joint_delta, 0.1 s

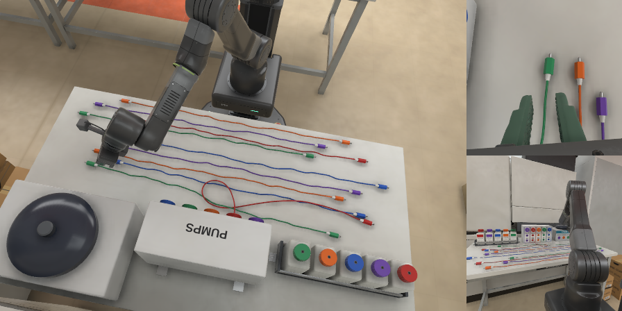R joints 20 44 73 -34 54 81, 597 -363 85, 6 -50 -87, -99 -11 0, 24. Torso joints 347. Base. Camera 967 61 972, -46 -4 -89, -20 98 6

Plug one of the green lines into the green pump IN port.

R521529469499514522500 B500500500
